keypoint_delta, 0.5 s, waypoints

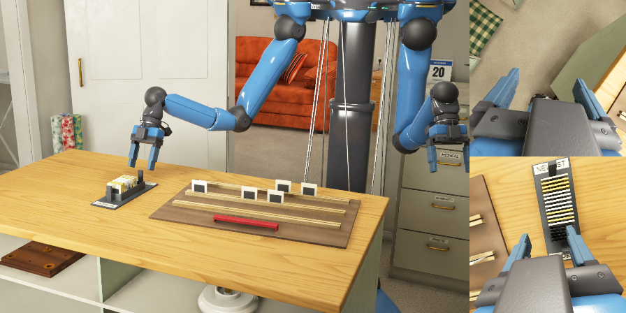R -294 538 1638, -18 90 -40, -91 0 42, 62. L 626 482 1465, 2 88 -48, -100 0 -5, 94. Base. Camera 629, 0 30 96, 100 -1 0

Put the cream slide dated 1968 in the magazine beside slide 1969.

R688499480506500502504501496 L501500500499500500499500500 B500500500
